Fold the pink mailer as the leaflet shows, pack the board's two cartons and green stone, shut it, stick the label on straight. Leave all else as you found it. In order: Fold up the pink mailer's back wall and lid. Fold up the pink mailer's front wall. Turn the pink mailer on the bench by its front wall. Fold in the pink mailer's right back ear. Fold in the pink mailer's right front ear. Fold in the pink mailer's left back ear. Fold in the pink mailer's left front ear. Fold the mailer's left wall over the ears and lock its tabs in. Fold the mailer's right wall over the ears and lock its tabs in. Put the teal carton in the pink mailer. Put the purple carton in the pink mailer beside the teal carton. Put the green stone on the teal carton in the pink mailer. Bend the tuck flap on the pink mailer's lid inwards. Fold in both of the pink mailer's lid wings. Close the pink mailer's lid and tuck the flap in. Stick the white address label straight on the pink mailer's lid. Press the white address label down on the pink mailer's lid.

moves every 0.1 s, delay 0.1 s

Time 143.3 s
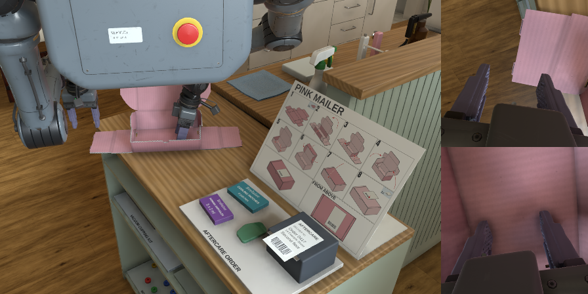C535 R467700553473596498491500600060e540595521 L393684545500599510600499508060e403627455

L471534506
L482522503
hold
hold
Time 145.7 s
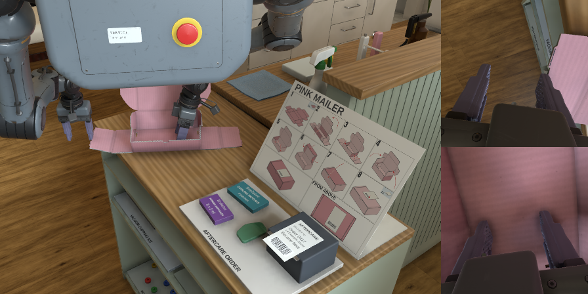C535 R467700553473596498491500600060e540595521 L388696549499599510600501508058e390624458

L522483501
L530485502
L535493502
L536503501
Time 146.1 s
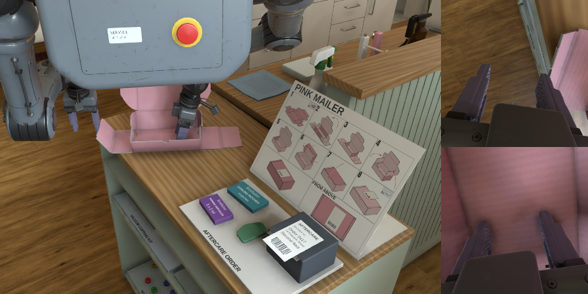C535 R467700553473596498491500600060e540595521 L395688550499599511600500507059e397625458

L521512500
L504519499
L492524498
L488525498
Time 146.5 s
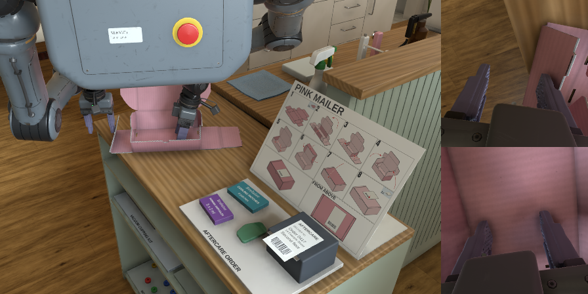C535 R467700553473596498491500600060e540595521 L405692551500599510600500507059e397625459

L490521498
L494515498
L499507499500500501500
L504501500
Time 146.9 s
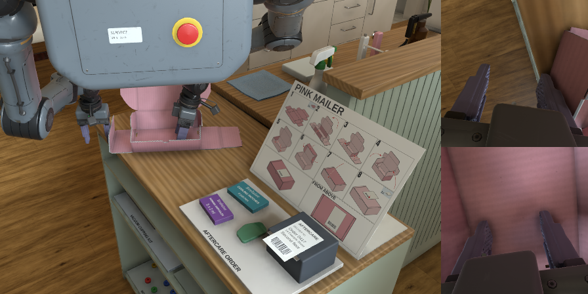C535 R467700553473596498491500600060e540595521 L401701550500599510600499507059e393624460

L506495500
L504490500
L504486500
L506484500
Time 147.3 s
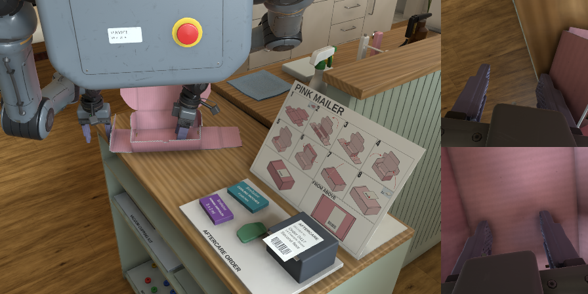C535 R467700553473596498491500600060e540595521 L402699550499599510600501507059e394625460

L510483501501500499500
L513483501502500500500
L517484503504500500500
L521487504505500499500
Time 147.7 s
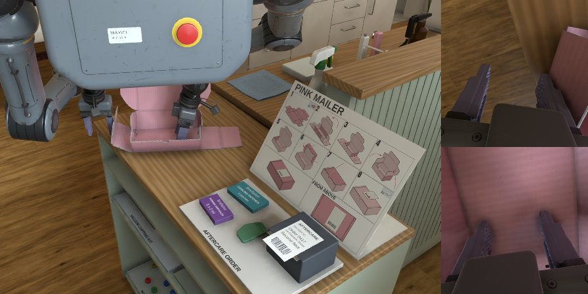C535 R467700553473596498491500600060e540595521 L405692550498599511600501508058e397625458

L522489505506501500500
L522490506508500500500
L518490506509500500500e486499494
L513488506509500501500
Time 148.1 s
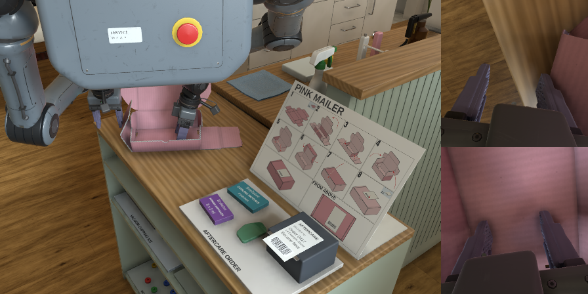C535 R467700553473596498492500600060e540595521 L413686553498598520600500507059e397626455

L509483505508500500500
L509482503506500500500
L512489502505500500500
L517496503504500500500
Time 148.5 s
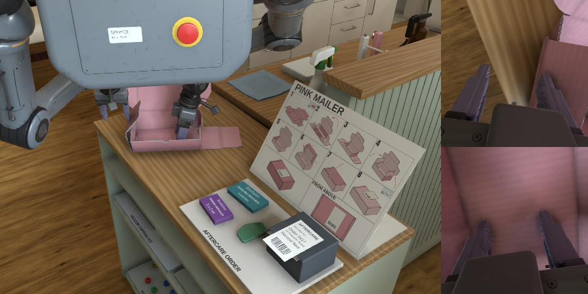C535 R467700553473596498492500600060e540595521 L418680555497595532600501507060e392626454

L516501503504500500500
L511503503504500500500
L504503501503500500500
hold
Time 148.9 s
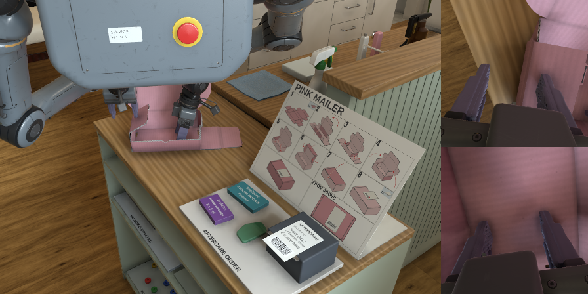C535 R467700553473596498492500600060e540595521 L425679556497593538600500507059e388625455

hold
R499495497500500501533
R500481498500500500500
R506465504501500497500
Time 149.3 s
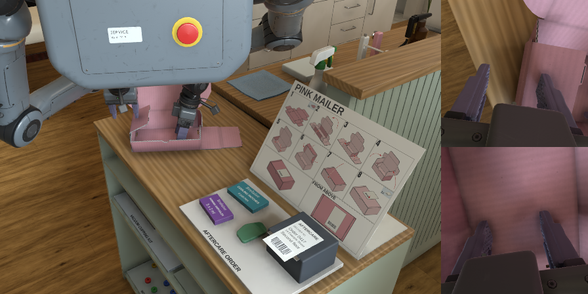C535 R467699552473596498492500600060e541595521 L425679556497592539600500507060e387624455

R514457509500501493500
R522462511497501490500 L501501500
R528472513494500489500
R531485515491499489500
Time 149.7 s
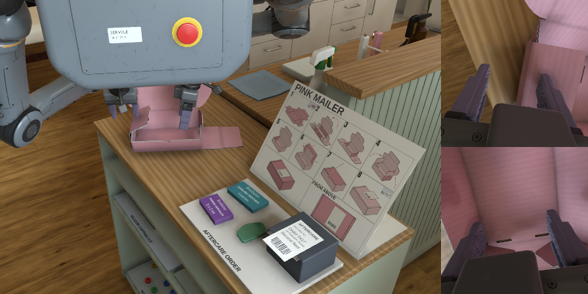C535 R473683555482598497493502600083e545587525 L425679556497592539600500507060e387624455

R530496514490499489500
R519506508494500493500
R508513502
R503511494
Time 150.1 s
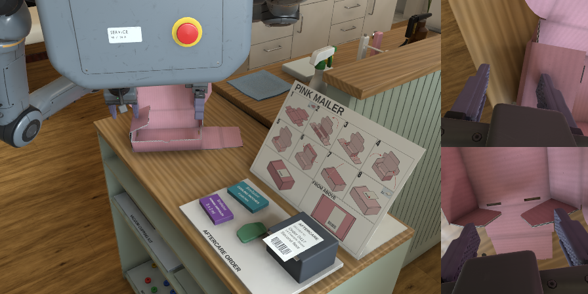C535 R484680561496599486493514599093e539582529 L425679556497592539600500507060e387624455

R501506489
R501507486
R501509486501500500500
R501511487503500500500
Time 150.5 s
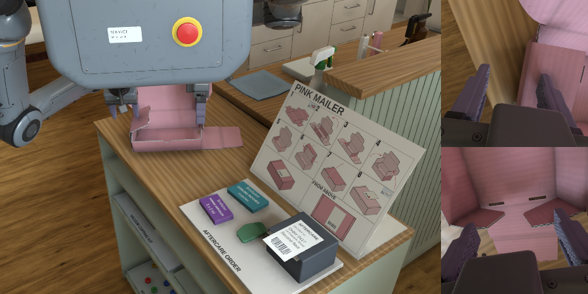C535 R485683558496599487493513599093e541584527 L425679556497592539600500507060e387624455

R501511488504500501500
R501509492502500501500e507502498
hold
hold
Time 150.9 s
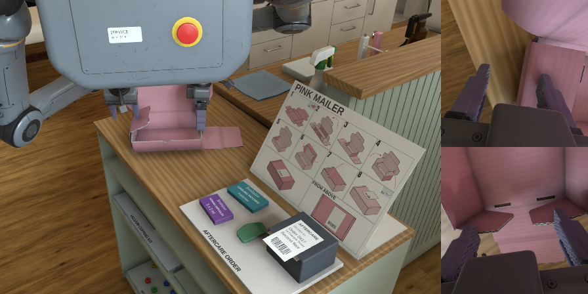C535 R485684554495600493494507600093e546585526 L425680556497592539600500507060e387624455

R500506498500500500466
R500507500502500500500
R500509503504500500500
R500510504505500500500
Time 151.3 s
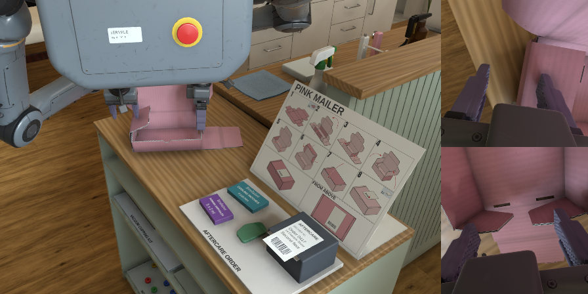C535 R485684555495600494494506600087e546585526 L425680556497592539600500507060e387624455

R500509503505500501500
hold
hold
hold
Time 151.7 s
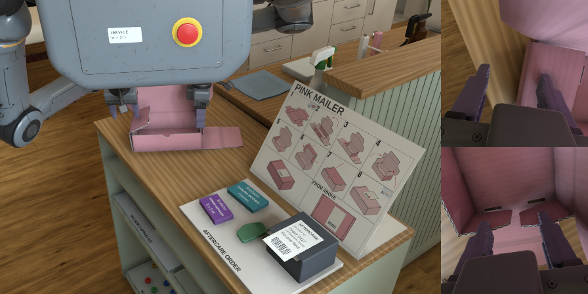C535 R485686557495600499494500600057e547586525 L425679556497592539600500507060e387624455

L506506499502500500500
L513511499504501500500
L514514498504501501500
L514513497504501501500
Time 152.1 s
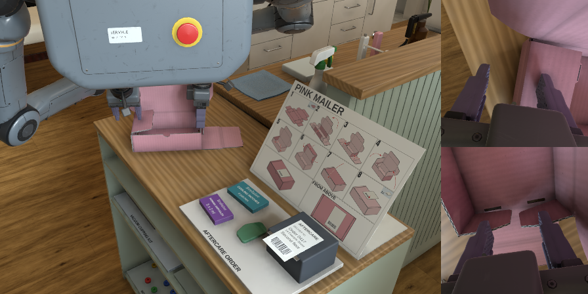C535 R485686557495600500494500600057e547586525 L428682556497591542600500507059e385624456

L509509497
L503504498
hold
hold
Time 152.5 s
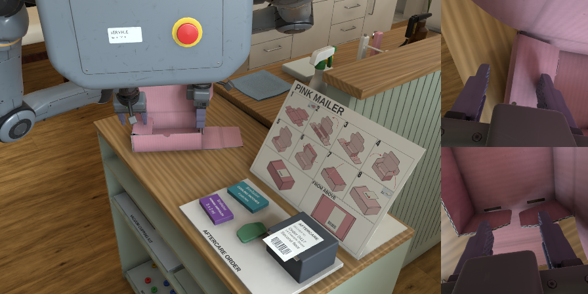C535 R485686557495600500494500600057e547586525 L432685556497589545600500506060e383623457

L503501500501500500479
L507501501503500500500
L509501501503500500500
L508502501504500501500
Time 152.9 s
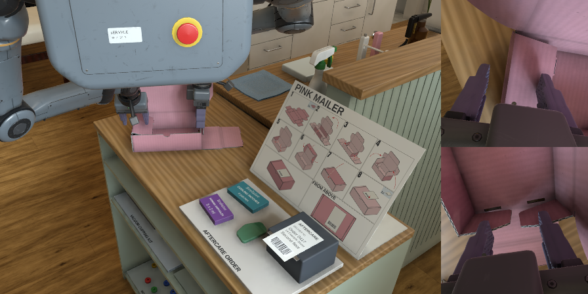C535 R485686557495600500494500600057e547586525 L433685556497588547600500506060e382622458

L504507503506500501500
L499512505507500501500
L500514507509500500500
L500515509510500500500
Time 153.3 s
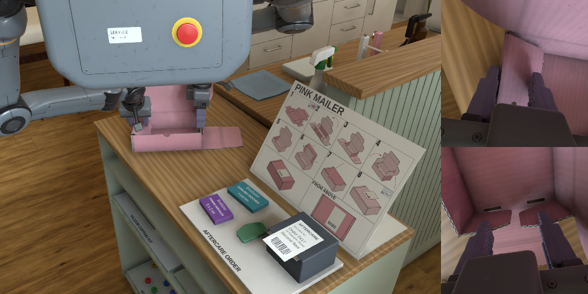C535 R485686557495600500494500600057e547586525 L435688558496584554600500507040e380621461

L499517509509501501497
L499516511508501500500e503498510
L499508507505500500500
hold
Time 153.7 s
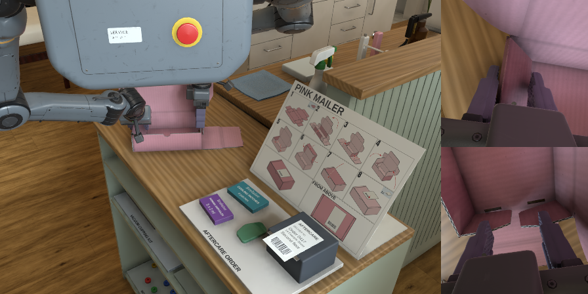C535 R485686557495600500494500600057e547586525 L434693562496576565600500506038e379619464

hold
hold
L497502500500500500490
L494502499500500500490
L492503499500500500490
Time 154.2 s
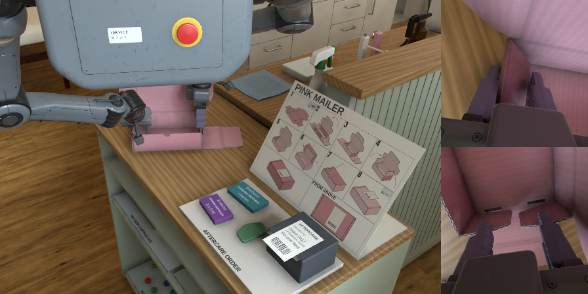C535 R485686557495600500494500600057e547586525 L434694563496575566600500506038e380619465

L492502499
L493501499500500500466
hold
L497500499
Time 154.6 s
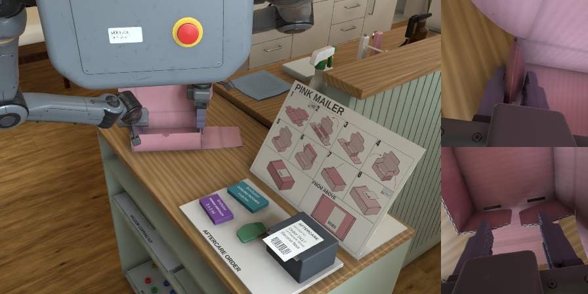C535 R485686557495600500494500600058e547586525 L431695563497575567600499506020e378619464

hold
hold
hold
L499502499500499501504
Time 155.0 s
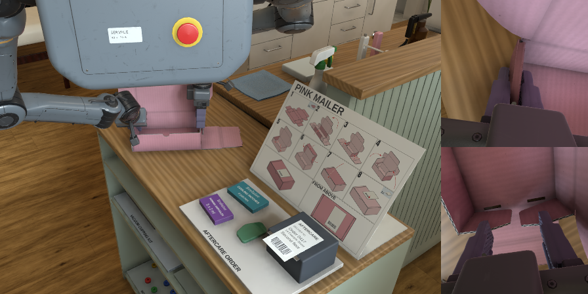C535 R485686557495600500494500600058e547586525 L431695563497575567600499506015e378619463

L499504499
L500506499500500501500
L500509499
L500511499
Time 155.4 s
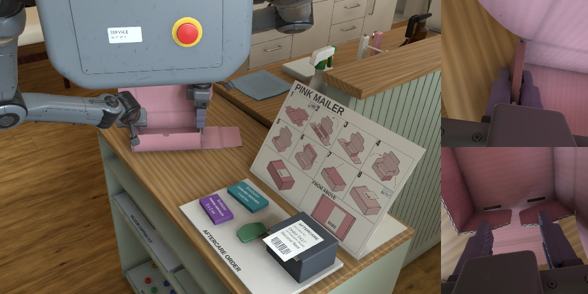C535 R485686557495600500494500600058e547586525 L431695563496574567600499507015e378619463

L500512499
L500513498
L500513498
L500513498
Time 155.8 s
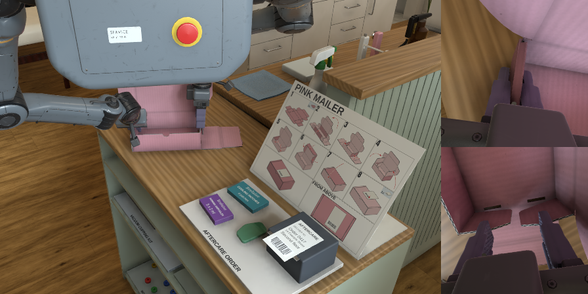C535 R485686557495600500494500600058e547586525 L430696563496574567600500507014e379619464

hold
hold
L501512498501501501504
L501512498501501501507
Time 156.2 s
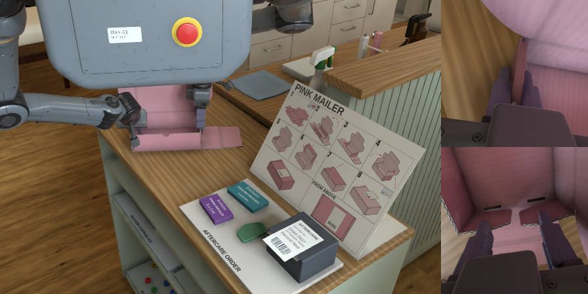C535 R485686557495600500494500600058e547586525 L430696563495575566600500507014e379619464

hold
L501512498
L501512498501501500500
hold
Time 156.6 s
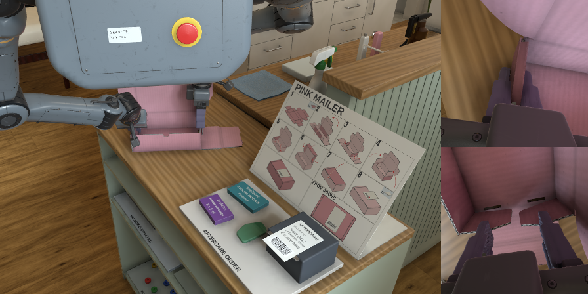C535 R485686557495600500494500600058e547586525 L430696563495575566600500507013e379619464

hold
hold
hold
hold
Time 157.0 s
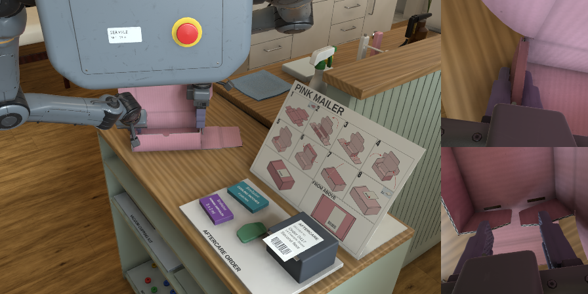C535 R485686557495600500494500600057e547586525 L430697563495575566600500508014e379619464

hold
hold
hold
R500494498500500500460 L501510498501501500490
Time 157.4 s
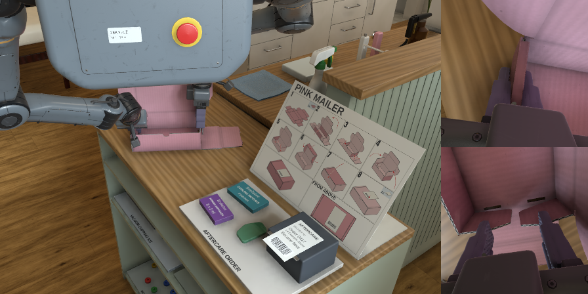C535 R485686557495600500494500600057e547586525 L430697563495575565600500508014e379619464

R501484498500501500460
R505484499501506500460
R510492499502511499500
R512497499502513499500
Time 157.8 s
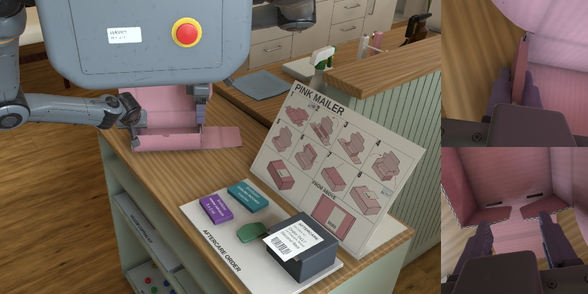C535 R486681557495600501498499600058e550584526 L430697563495576565600500508014e379619464

R512497499502514499460
R513497499501515499469
R512498499501514499500
R513498500502514499500
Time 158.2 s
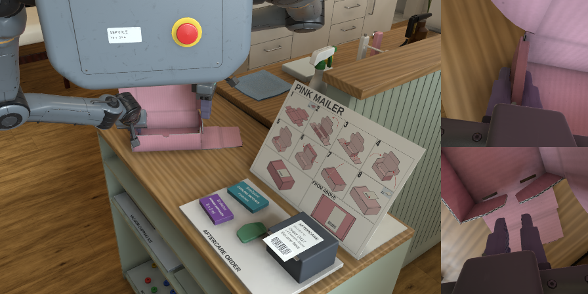C535 R491679557497600504519496598018e555584524 L430697563495576565600500507013e379619464

R513498499502514499500
R516500499501516500500
R520503499501518501500
R522504499501518501500
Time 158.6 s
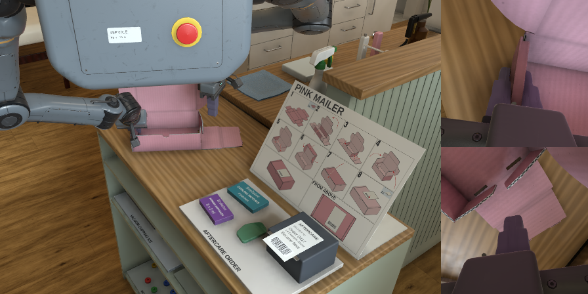C535 R497679557499600507541494591000e560585522 L430697563495576565600500507013e379619464

R523505499500518501500
R522504500500518502500
R522504499501518502500
R522505499501518501500
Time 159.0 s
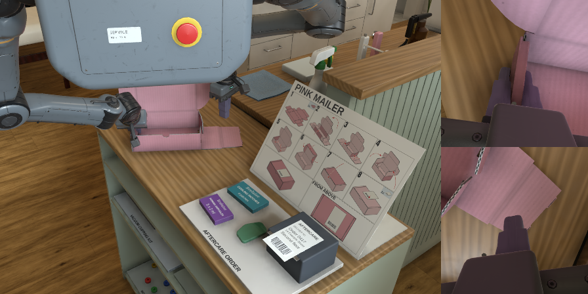C535 R506680557499600508565494576000e567586517 L430697563495576565600500507013e379619464

R520505500500518501500e513498493
R518505500500518502500
R516505500501517502500
R512505499501514501500
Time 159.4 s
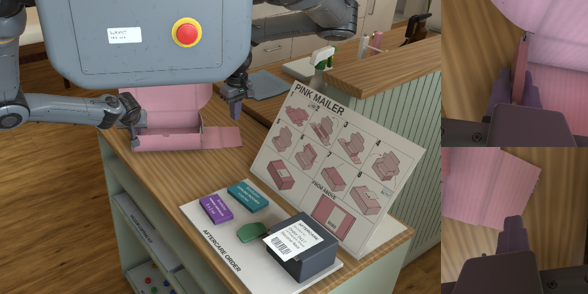C535 R515682557499600509584496555000e573586513 L430697563495576565600500507013e379619464

R508504500500511501500
R507503501500510501500
R507505500500510501500
R511511501500513501500
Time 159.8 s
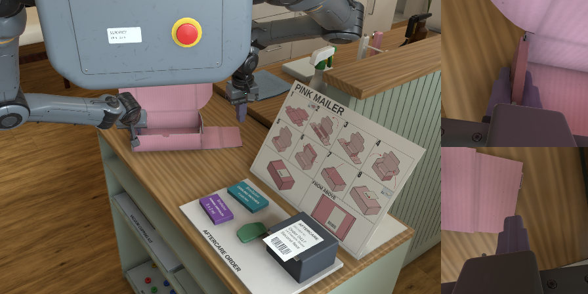C535 R519684557499599510593497538000e576587511 L430697563495576565600500507013e379619464

R515517504500516501500
R513522505500517502500
R507524505500516502500
R501523503500510501500
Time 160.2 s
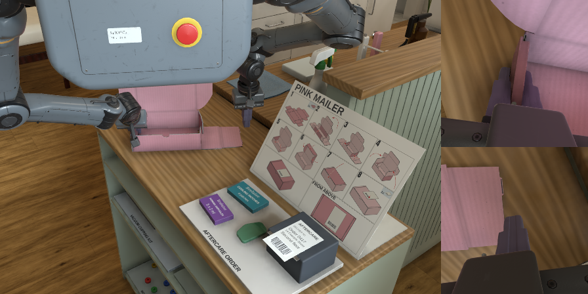C535 R524691559499599510599499515000e576590509 L430697563495576565600500507013e379619464

R496520501
R496516498
R498511498
R497506499
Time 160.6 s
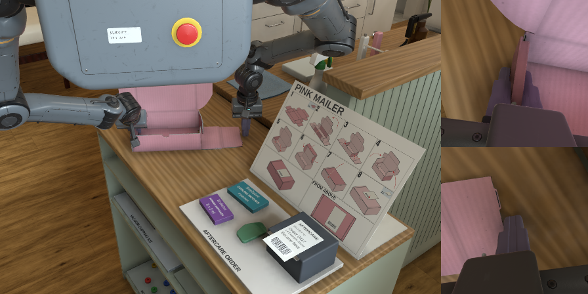C535 R523700560499599510600500507000e571594508 L430697563495576565600500507013e379619464

R495502499
R494500499
R494499499
R494495499
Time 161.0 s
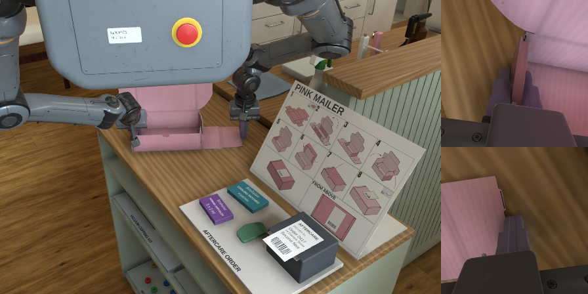C535 R521701560500599510600499507000e570595508 L430697563495576565600500507013e379619464

R493491499500500501500e502495503
R492487499 L501509499502501500500
R491485499
R488483499
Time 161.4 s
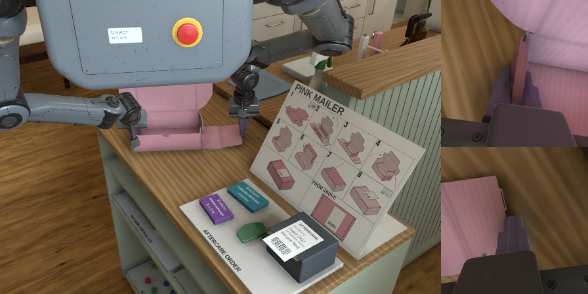C535 R521698560501599511600498506000e570594509 L430697563495576565600500507013e379619464

R484481498
R476481498
R472484498
R477492498
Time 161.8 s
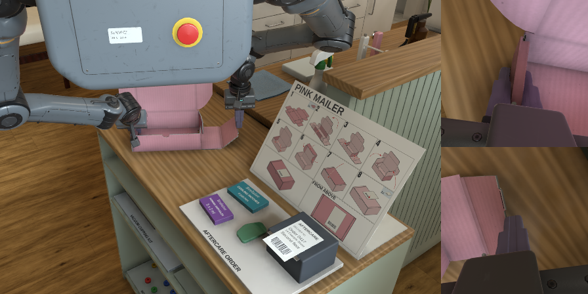C535 R516690559501599510600498506000e570592511 L430697563495576565600500507014e379619464

hold
hold
hold
R500500499500500501540
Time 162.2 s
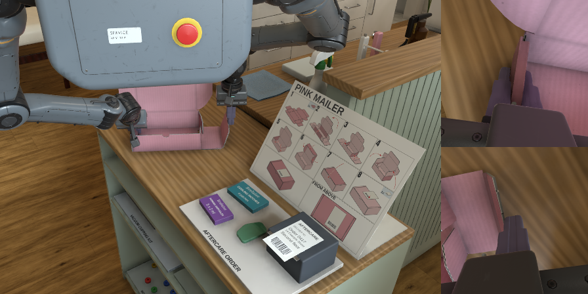C535 R510687559500599510600499506000e568592512 L430697563495576565600500507013e379619464

R500500499500500500540
R499501499500500500540
R499501499500500500540
R500501499500500500540
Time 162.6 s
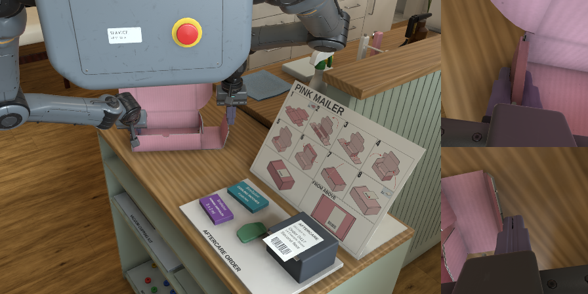C535 R510687559500599511600500507007e568592512 L430697563496576565600500507014e379619464

R500501499500500500538
hold
hold
hold
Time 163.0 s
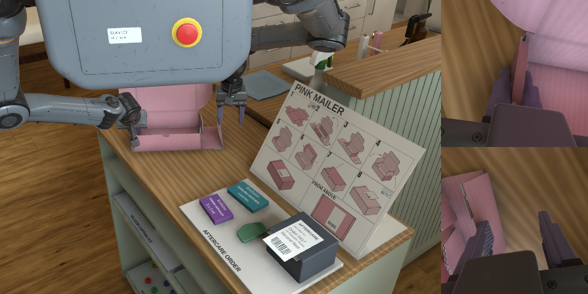C535 R510687559500599511600500507059e568592512 L430697563496576565600500507014e379619464

hold
R500501499
hold
hold
R500501499
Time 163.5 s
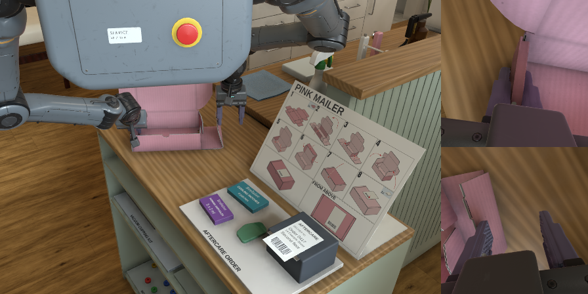C535 R510688559500599511600500507059e568592512 L430697563496576565600500507014e379619464

R499501499
hold
R500503499
R501510500
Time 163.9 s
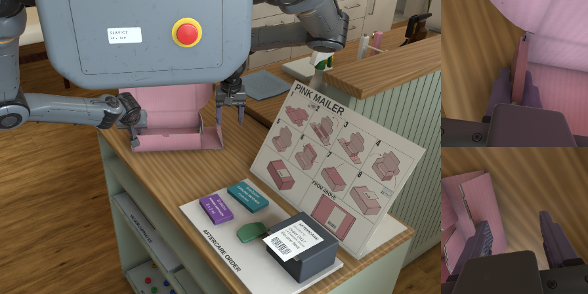C535 R510688559500599511600500507059e567593512 L430697563496576565600500507014e379619464

R503519500
R508524499
R512525499
R511521499
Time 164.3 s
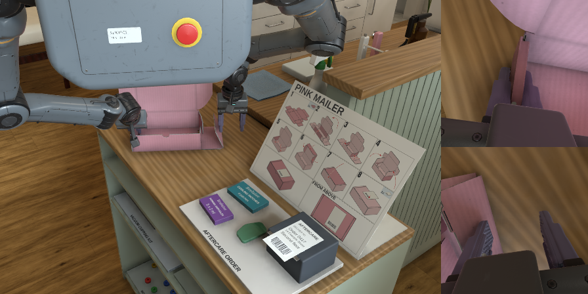C535 R512696559499599510600500507059e566595511 L430697563496576565600500507014e379619464

R506516499e498502499
R500509499
R496501500
R495495499
